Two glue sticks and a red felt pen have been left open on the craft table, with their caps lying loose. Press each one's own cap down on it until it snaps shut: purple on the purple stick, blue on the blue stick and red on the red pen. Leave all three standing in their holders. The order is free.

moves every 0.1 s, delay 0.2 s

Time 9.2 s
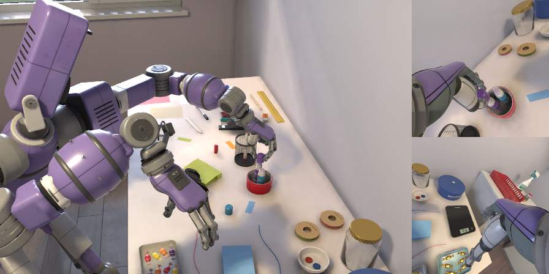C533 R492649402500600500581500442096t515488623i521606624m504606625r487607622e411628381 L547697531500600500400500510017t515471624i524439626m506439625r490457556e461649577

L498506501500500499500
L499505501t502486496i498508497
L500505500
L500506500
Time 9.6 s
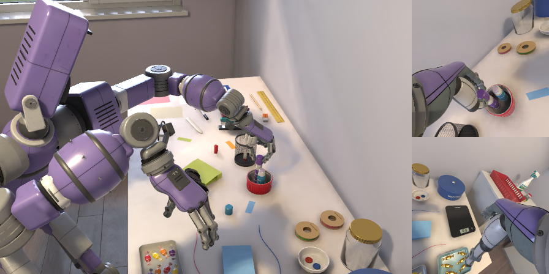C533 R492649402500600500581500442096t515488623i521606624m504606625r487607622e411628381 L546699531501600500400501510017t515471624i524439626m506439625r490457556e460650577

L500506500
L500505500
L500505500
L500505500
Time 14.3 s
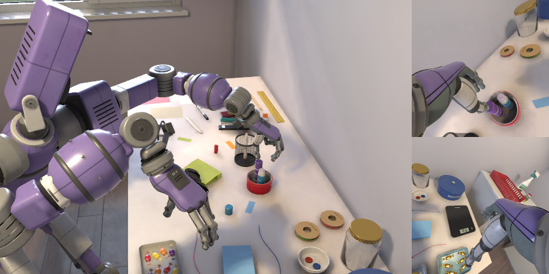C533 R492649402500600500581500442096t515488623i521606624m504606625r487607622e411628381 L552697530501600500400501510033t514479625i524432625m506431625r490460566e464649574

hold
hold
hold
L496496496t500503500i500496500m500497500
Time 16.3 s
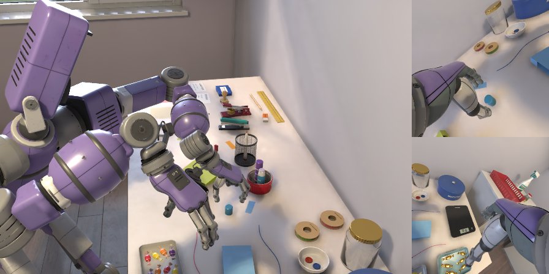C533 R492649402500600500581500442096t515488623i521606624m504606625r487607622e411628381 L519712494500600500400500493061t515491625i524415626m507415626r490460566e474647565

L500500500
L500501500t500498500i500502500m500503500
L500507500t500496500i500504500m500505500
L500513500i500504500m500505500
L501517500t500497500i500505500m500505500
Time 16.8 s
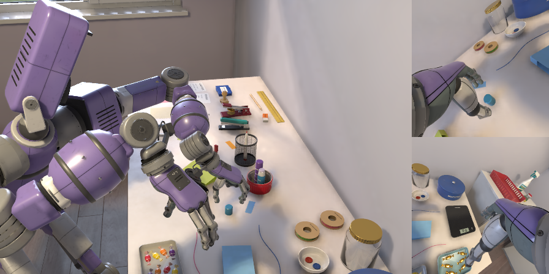C533 R492649402500600500581500442096t515488623i521606624m504606625r487607622e411628381 L519713494500600499400500493059t515490625i524416626m507416626r490460566e474648565

L500517500t500497500i500505500m500505500
L500514500t500497500i500505500m500505500
L500509500t500496500i500505500m500505500
L500505500t500496500i500506500m500506500
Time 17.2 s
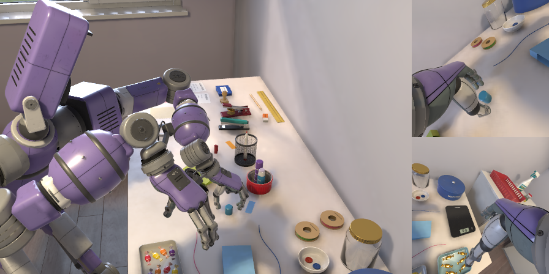C533 R492649402500600500581500442096t515488623i521606624m504606625r487607622e411628381 L519720494500600500400500493049t515486625i524422626m506423626r490460566e475648563

Lt500496500i500506500m500506500
Lt500495500i500506500m500506500
L500500500t500494500i500506500m500506500
Lt500494500i500506500m500506500
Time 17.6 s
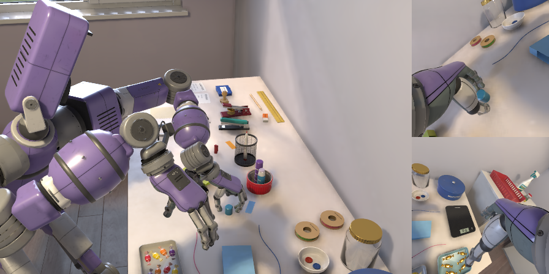C533 R492649402500600500581500442096t515488623i521606624m504606625r487607622e411628381 L519722494500600500400500493038t515482625i524429626m506430626r490460566e476649562

Lt500494500i500506500m500506500
Lt500494500i500506500m500506500
Lt500493500i500506500m500506500
Lt500493500i500506500m500506500
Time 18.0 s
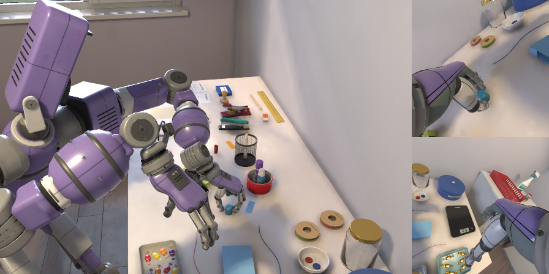C533 R492649402500600500581500442096t515488623i521606624m504606625r487607622e411628381 L519722494500600499400500493024t515475625i524436626m506437626r490460566e476649562

Lt500496499i499502499m500502499
Lt501491497i499504498m500504497r500500499
Lt501485495i498506497m499506496r500500497
Lt501483495i499508498m499507497
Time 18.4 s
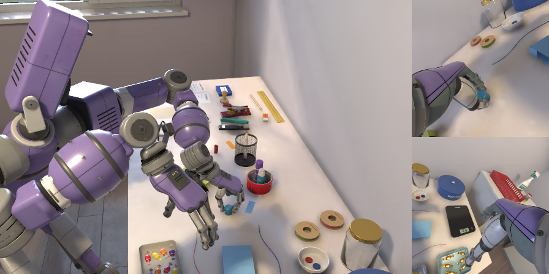C533 R492649402500600500581500442096t515488623i521606624m504606625r487607622e411628381 L519722494500600499400500493019t515474625i524439626m507440626r490460566e475649562

Lr500500497
L500499500r500500497
L502494502500498500500i498508497
L505487505500497500500t502485496r500500497
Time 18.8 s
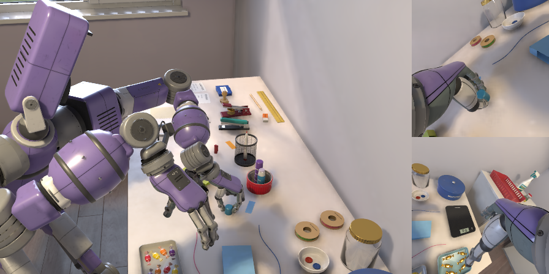C533 R492649402500600500581500442096t515488623i521606624m504606625r487607622e411628381 L519722494500600499400500493017t515472624i524439626m506440625r490460562e475649562

L511479511501495500500
L516474517501493500500m500507497r500499497
L521471521500492500500
L524471524500491500500t502489497i499508497m500501499r500499498
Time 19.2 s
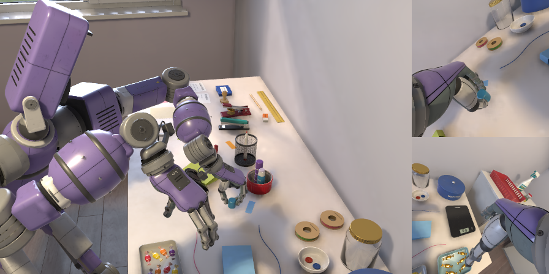C533 R492649402500600500581500442096t515488623i521606624m504606625r487607622e411628381 L523715498500600500401500487017t515472624i524438626m506442625r490460559e474648564

L526472526500491500500r500499499
L527473527500491500500r500499499
L528476528500491500500i498509497r500499499
L529478528500491500500r500499499
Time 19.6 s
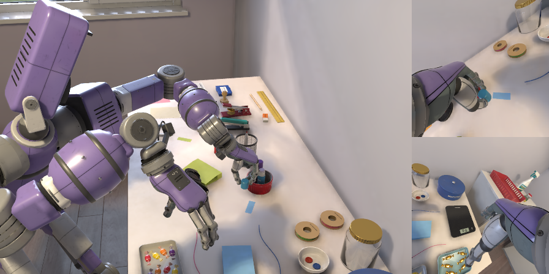C533 R492649402500600500581500442096t515488623i521606624m504606625r487607622e411628381 L533703508500600500403500474016t515471624i525438626m506442624r490459557e471647568

L525486525501492500500t501488497i498510497m500503499r500499499
L521493521501494500500
L514501514500496499500t502487497i498511497
L506507507500497499500t502486496
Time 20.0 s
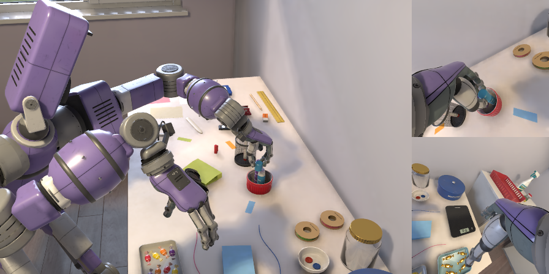C533 R492649402500600500581500442096t515488623i521606624m504606625r487607622e411628381 L545695520499600500407499462016t514471624i524438626m506442624r490457556e471645568

L501507503
Li498512496
L500500499
hold
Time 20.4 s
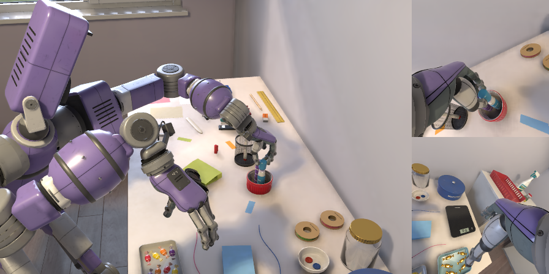C533 R492649402500600500581500442096t515488623i521606624m504606625r487607622e411628381 L547697523500600500409500459016t514471624i525438626m506442624r490457555e471645567

L500500500
L499502501499500498500
L499504501499500496500
L499505501499500496500
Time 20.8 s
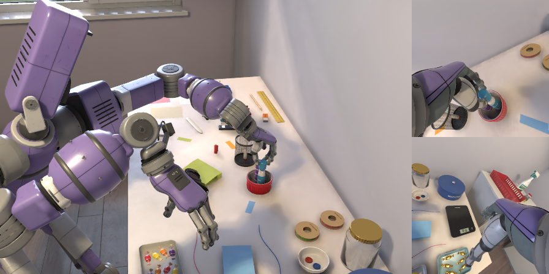C533 R492649402500600500581500442096t515488623i521606624m504606625r487607622e411628381 L547697523501600500409500459016t514471624i525438626m506442624r490457555e471645567

L498505501499500497500
L499506501
L500506501
L500505500t504486497i497512496
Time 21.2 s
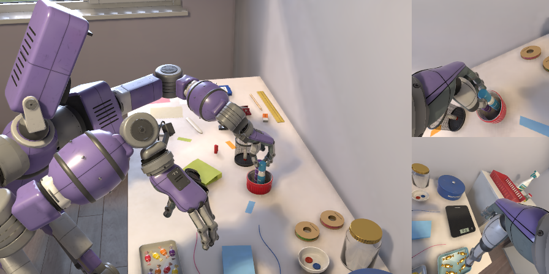C533 R492649402500600500581500442096t515488623i521606624m504606625r487607622e411628381 L547699523506600498409504459016t514471624i525438626m506442624r490457555e469647569

L500505500
L500505500
L500505500t503486496i497513496m501502500
L500505500
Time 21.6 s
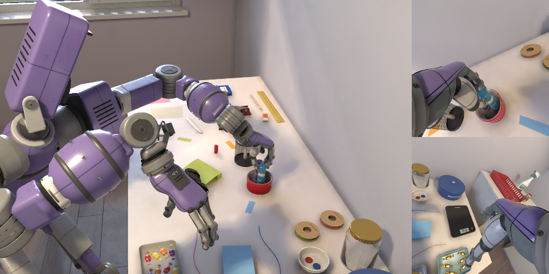C533 R492649402500600500581500442096t515488623i521606624m504606625r487607622e411628381 L547701523506600498409504459016t515471625i525438626m506443624r490457555e469647569

L500504500
L500502500
hold
hold
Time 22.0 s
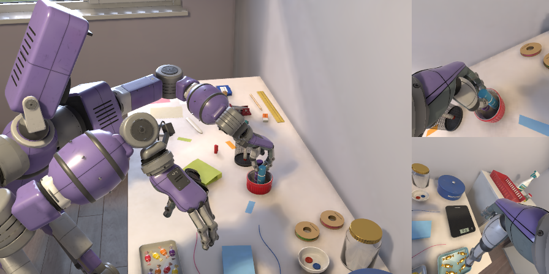C533 R492649402500600500581500442096t515488623i521606624m504606625r487607622e411628381 L547703523506600498409504459016t516471624i524438626m507442625r490457555e469647569

L500502500t501493498i498507498m500501500
Lt500500501i500501500m500501500
Lt500501500i500499500m500499500
Lt500501500i500498500m500498500
L500502500t500501499i500497500m500496500
Lt500502500i500497500m500496500
L500496500t500505499i500494499m500491500r500501504
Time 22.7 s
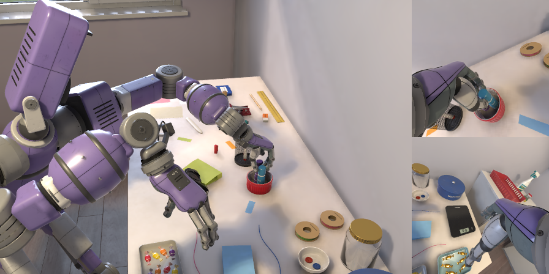C533 R492649402500600500581500442096t515488623i521606624m504606625r487607622e411628381 L547703523506600498409504459020t516473625i524435626m506441625r490457555e470647569

L500491500t500503500i499496499r500501505
L500487500t500501500r500501505
L501486500i499500500r500501506
L506487501i500501500m500499500r500501505
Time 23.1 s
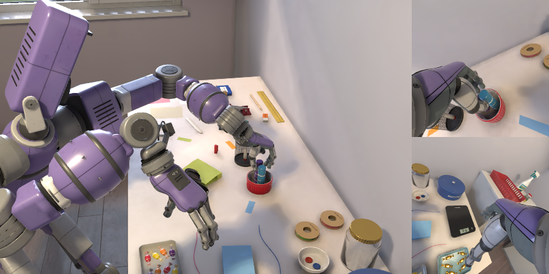C533 R492649402500600500581500442096t515488623i521606624m504606625r487607622e411628381 L547701523506600498409504459030t515477624i524430625m506433625r490458559e469647569

L509491501r500501504
L510497503r500501502
L510500504
L508503503r500500501
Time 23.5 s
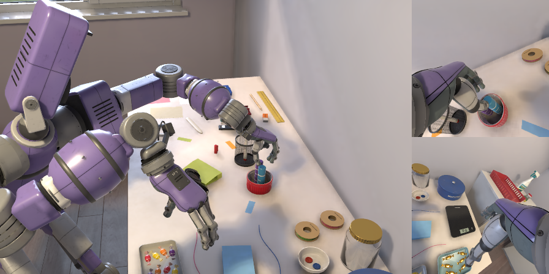C533 R492649402500600500581500442096t515488623i521606624m504606625r487607622e411628381 L550696524506600498409504459030t515476625i524431625m507431625r490459565e470646569

L504506502
L501507501
L500507501
L500507501
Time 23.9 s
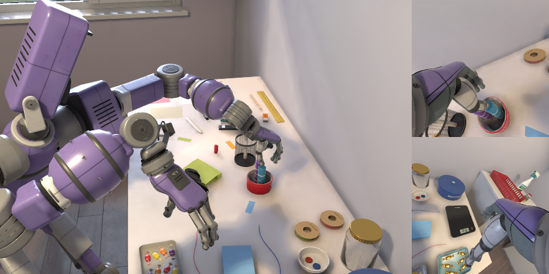C533 R492649402500600500581500442096t515488623i521606624m504606625r487607622e411628381 L552698525505600498409504459030t515476625i524431625m507431625r490460566e471645567

L499509502500500500500
L499512502
L499514503t499500500
L499516503
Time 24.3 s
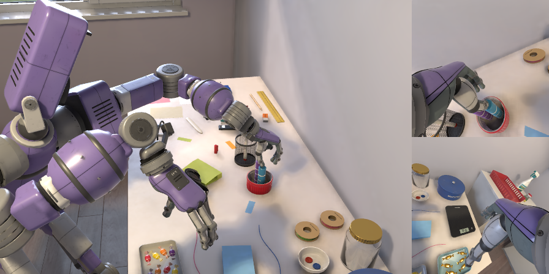C533 R492649402500600500581500442096t515488623i521606624m504606625r487607622e411628381 L552699525506600497409504459028t516475624i524431625m507431625r490460566e471646568

L499519504t499502501
L499521504t499504502
L499522505t499506502
Lt498508503
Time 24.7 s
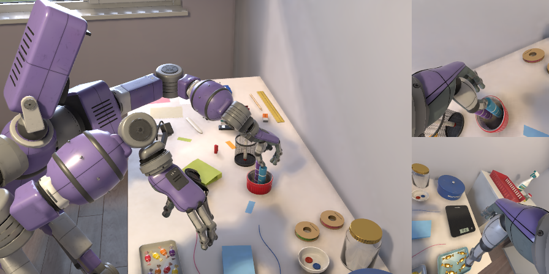C533 R492649402500600500581500442096t515488623i521606624m504606625r487607622e411628381 L552699525506600496409504459024t516471623i524431625m507431625r490460566e471646568

Lt498510503
L500517504t498512504
L501513503t497515504
L502508502t497515503
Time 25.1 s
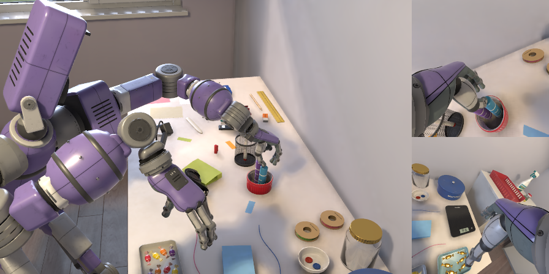C533 R492649402500600500581500442096t515488623i521606624m504606625r487607622e411628381 L552699525506600496409504459022t516468622i524431625m507431625r490460566e471646568

L501504501t497512502
L501498500
L500494500
L500494500t499500500
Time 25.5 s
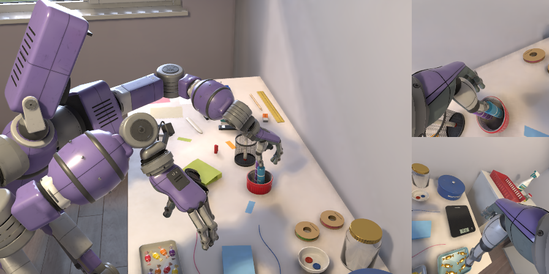C533 R492649402500600500581500442096t515488623i521606624m504606625r487607622e411628381 L552698525505600497409503459035t514481626i524431625m507431625r490460566e471646568

Lt501493499
Lt502492498
hold
Lt501497499
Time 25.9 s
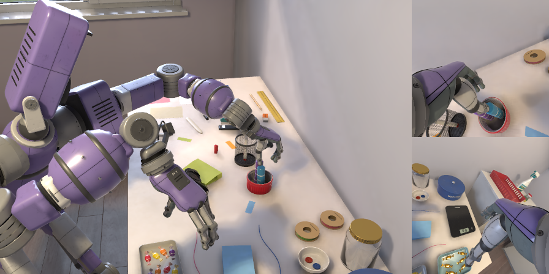C533 R492649402500600500581500442096t515488623i521606624m504606625r487607622e411628381 L552697525506600498409504459034t513480626i524431625m507431625r490460566e471645568

hold
hold
hold
L500495501500497500500t500505500i500495500m500494500
